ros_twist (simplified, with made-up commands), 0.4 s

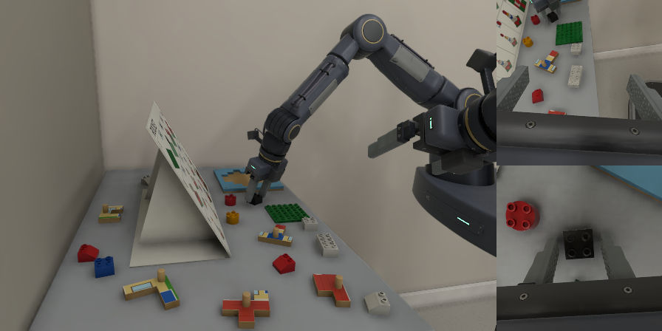R 608 -184 24, 24 -27 -93, -75 -66 0, 47. L 409 204 238, 21 -82 -53, -97 -9 -24, 110. Base. Camera 697 706 367, -7 -96 -28, -100 6 4

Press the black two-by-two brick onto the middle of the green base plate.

right_twist: {linear: {x: -0.001, y: -0.001, z: 0.001}, angular: {x: 0.00, y: 0.00, z: 0.01}}
right_gripper: {position: 0.007}
left_twist: {linear: {x: 0.000, y: 0.000, z: 0.000}, angular: {x: 0.00, y: 0.00, z: 0.00}}
left_gripper: {position: 0.110}
cmd_vel: {linear: {x: 0.000, y: 0.000}, angular: {z: 0.000}}
